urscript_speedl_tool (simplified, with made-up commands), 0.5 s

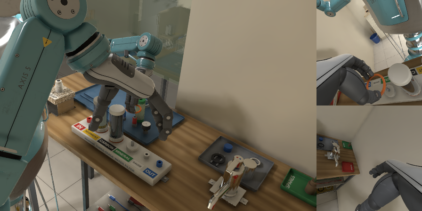R -20 305 404, 0 100 0, 100 0 2, 96, tips 15 -12 123, 21 106 124, 4 106 125. L -29 568 882, 0 100 0, 23 0 97, 39, tips 16 -20 124, 24 -73 125, 6 -75 125. Base. Camera 771, 5 53 84, 99 -10 0

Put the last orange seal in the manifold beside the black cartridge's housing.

right: speedl(in_tool([0.000, 0.000, 0.000, 0.00, 0.00, 0.00]), a=5)
right: rq_move(0)
right: set_thumb([0.000, 0.000, 0.000])
right: set_index([0.000, 0.000, 0.000])
right: set_middle([0.000, 0.000, 0.000])
left: speedl(in_tool([-0.020, -0.044, 0.147, 0.00, 0.00, 0.13]), a=5)
left: rq_move(191)
left: set_thumb([0.000, 0.000, 0.000])
left: set_index([0.001, 0.001, -0.001])
left: set_middle([0.000, 0.000, 0.000])
set_base([0.000, 0.000, 0.000])
